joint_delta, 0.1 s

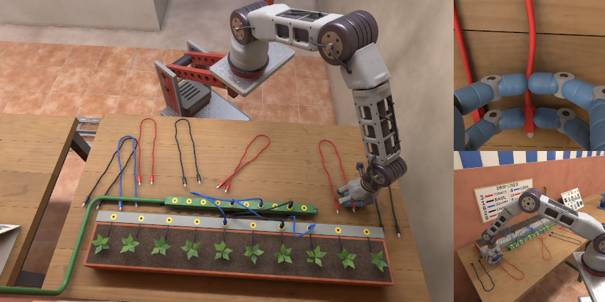R joints 14 58 77 0 44 -58, 919 -166 6, 1 -1 -100, 71 70 0, 0, tips 18 -8 129, 18 6 130, -18 11 129, -18 -11 129. Torso joints 450. Base. Camera 810 -717 939, -33 36 -87, 72 69 1

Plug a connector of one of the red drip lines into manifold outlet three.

R501484505500512499500t500516488i500475480m500477484r500524483
